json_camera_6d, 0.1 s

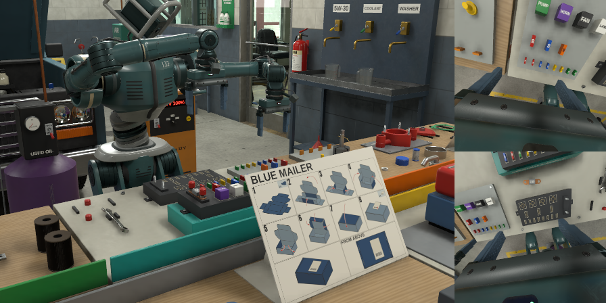R -63 -135 1500, 0 96 29, -83 17 -53, 110. L 168 -76 1772, -2 96 29, -82 15 -55, 110. Base. Camera 1431, 0 -96 -29
{"right": {"position": [-0.063, -0.135, 1.500], "rotation": [0.558, 0.240, -0.794, -0.829, 0.165, -0.534], "gripper": 0.110}, "left": {"position": [0.168, -0.076, 1.772], "rotation": [0.569, 0.249, -0.784, -0.822, 0.147, -0.551], "gripper": 0.110}, "base": [0.000, 0.000, 0.000]}

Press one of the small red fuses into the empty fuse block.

{"right": {"position": [-0.063, -0.135, 1.500], "rotation": [0.558, 0.240, -0.794, -0.830, 0.165, -0.533], "gripper": 0.110}, "left": {"position": [0.163, -0.072, 1.765], "rotation": [0.552, 0.240, -0.799, -0.834, 0.159, -0.529], "gripper": 0.110}, "base": [0.000, 0.000, 0.000]}
